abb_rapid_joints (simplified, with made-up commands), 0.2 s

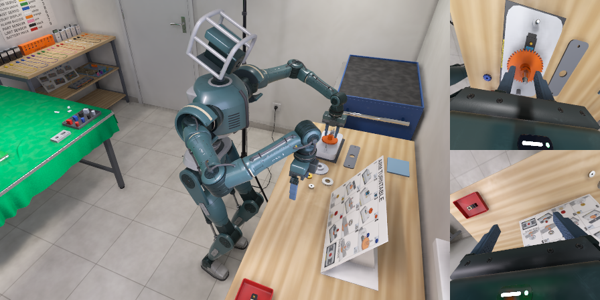R joints 90 44 -64 90 90 -116 46, 487 -252 316, 0 0 -100, 0 100 0, 110. L joints 82 71 -95 94 86 -78 -63, 445 416 95, 0 1 -100, 100 5 0, 39. Torso joints 413. Base. Camera 669 -992 1037, -42 67 -61, 86 51 -3
T_ROB_R: MoveAbsJ [89.6,44.3,-64.1,90.4,89.9,-115.6,46.0], v10, fine, tool0;
T_ROB_R: g_MoveTo 110.0;
T_ROB_L: MoveAbsJ [82.0,70.7,-95.1,94.0,86.2,-77.9,-63.5], v10, fine, tool0;
T_ROB_L: g_MoveTo 39.1;
Set_torso [412.9];
Set_base [0.0,0.0,0.0];

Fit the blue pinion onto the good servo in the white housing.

T_ROB_L: MoveAbsJ [82.4,70.9,-94.9,94.7,86.3,-78.6,-63.1], v20, fine, tool0;
Set_base [0.0,-0.1,0.0];
